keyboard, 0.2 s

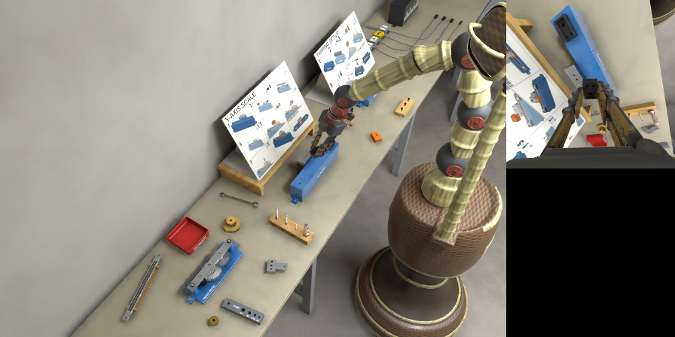R 165 1294 1228, -31 95 3, 47 18 -87, 29. Base. Camera 1472, -5 75 66, 100 7 0

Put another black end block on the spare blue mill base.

> a32 f7 s35 k3 q12 x11
